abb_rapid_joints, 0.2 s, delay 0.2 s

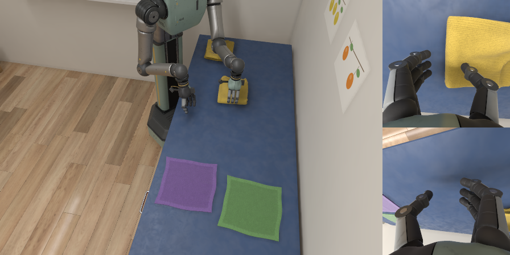R joints -4 13 -9 126 33 -106 -142, 462 -266 849, 29 0 -96, -52 84 -16, 55, tips 0 -37 145, 23 36 146, 0 36 147, -23 36 147. L joints 27 -11 -26 84 8 -112 -26, 559 -1 848, 1 -1 -100, -69 73 -1, 61, tips 0 40 145, 23 -38 147, 0 -39 147, -23 -38 147. Torso joints 748. Base. Camera 1380 -1001 2071, -50 41 -77, 63 78 0
T_ROB_R: MoveAbsJ [-3.6,13.1,-9.2,125.7,33.2,-105.8,-142.2], vmax, fine, tool0;
T_ROB_R: g_MoveTo 55.5;
T_ROB_R: Set_thumb [0.0,-37.5,145.2];
T_ROB_R: Set_index [23.0,35.7,146.4];
T_ROB_R: Set_middle [0.0,35.7,146.8];
T_ROB_R: Set_ring [-23.0,35.6,146.8];
T_ROB_L: MoveAbsJ [26.9,-10.9,-25.8,83.7,8.0,-112.0,-26.1], vmax, fine, tool0;
T_ROB_L: g_MoveTo 61.0;
T_ROB_L: Set_thumb [0.0,40.1,145.3];
T_ROB_L: Set_index [23.0,-38.4,146.7];
T_ROB_L: Set_middle [0.0,-38.6,146.5];
T_ROB_L: Set_ring [-23.0,-38.5,146.6];
Set_torso [747.9];
Set_base [0.0,0.0,0.0];

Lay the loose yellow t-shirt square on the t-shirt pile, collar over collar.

T_ROB_R: g_MoveTo 55.8;
T_ROB_R: Set_thumb [0.0,-37.6,145.2];
T_ROB_R: Set_index [23.0,36.0,146.5];
T_ROB_R: Set_middle [0.0,36.0,146.8];
T_ROB_R: Set_ring [-23.0,35.9,146.8];
T_ROB_L: MoveAbsJ [25.6,-10.3,-25.7,84.4,7.8,-111.2,-26.3], vmax, fine, tool0;
T_ROB_L: g_MoveTo 61.7;
T_ROB_L: Set_thumb [0.0,39.9,145.3];
T_ROB_L: Set_index [23.0,-38.8,146.7];
T_ROB_L: Set_middle [0.0,-38.7,146.6];
T_ROB_L: Set_ring [-23.0,-38.2,146.7];
Set_base [0.1,-0.1,0.0];
